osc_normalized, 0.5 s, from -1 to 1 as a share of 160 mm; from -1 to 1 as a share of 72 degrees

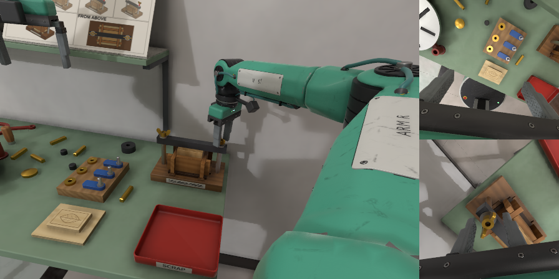R 693 -410 163, -1 0 -100, -68 73 0, 44. L 684 46 374, 0 0 -100, 0 -100 0, 110. Camera 119 -240 503, 84 -19 -50, -17 -98 10

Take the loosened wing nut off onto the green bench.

[0.006, -0.002, -0.004, 0.001, 0.000, 0.010, 1.00, 0.000, 0.000, 0.000, 0.000, 0.000, 0.000, -1.00]
